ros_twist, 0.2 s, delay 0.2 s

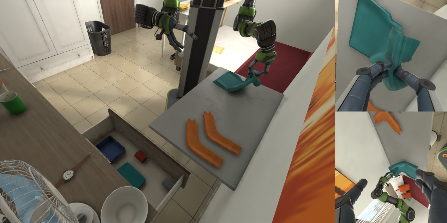R 566 -152 1158, 11 81 -57, -56 -42 -71, 105, tips 0 -61 146, 12 60 147, -12 60 147. L 492 255 982, 0 -11 -99, 34 94 -10, 3, tips 0 14 143, 12 -5 146, -12 -7 146. Base. Camera 1318 -200 1487, -68 -1 -73, -8 99 7

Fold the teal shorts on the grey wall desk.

right_twist: {linear: {x: 0.000, y: 0.000, z: 0.000}, angular: {x: 0.00, y: 0.00, z: 0.00}}
right_gripper: {position: 0.105}
right_thumb: {thumb_x: 0.000, thumb_y: 0.000, thumb_z: 0.000}
right_index: {index_x: 0.000, index_y: 0.000, index_z: 0.000}
right_middle: {middle_x: 0.000, middle_y: 0.000, middle_z: 0.000}
left_twist: {linear: {x: 0.014, y: -0.032, z: 0.028}, angular: {x: -0.50, y: 0.16, z: 0.20}}
left_gripper: {position: 0.000}
left_thumb: {thumb_x: 0.000, thumb_y: 0.000, thumb_z: 0.000}
left_index: {index_x: 0.000, index_y: 0.000, index_z: 0.000}
left_middle: {middle_x: 0.000, middle_y: 0.005, middle_z: -0.004}
cmd_vel: {linear: {x: 0.000, y: 0.000}, angular: {z: 0.00}}
